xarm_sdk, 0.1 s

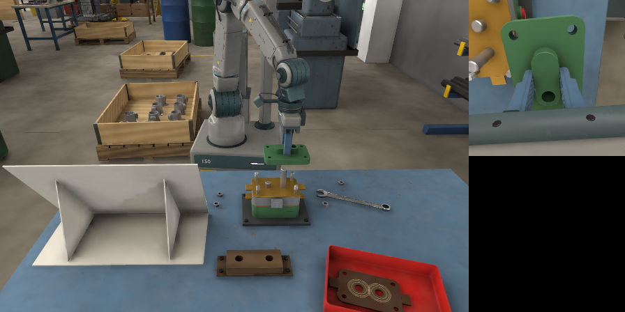R 372 222 162, 0 -1 -100, -99 -11 0, 30. Base. Camera 1234 164 635, -86 -10 -51, -11 99 -1
arm.set_servo_cartesian([371.8, 221.8, 161.9, -180.0, -0.4, -83.8])
arm.set_gripper_position(231)
base.move(0.0, 0.0, 0.0)

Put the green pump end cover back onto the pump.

arm.set_servo_cartesian([414.4, 209.2, 193.0, -179.7, -0.4, -83.9])
arm.set_gripper_position(0)
base.move(0.1, 0.0, 0.0)
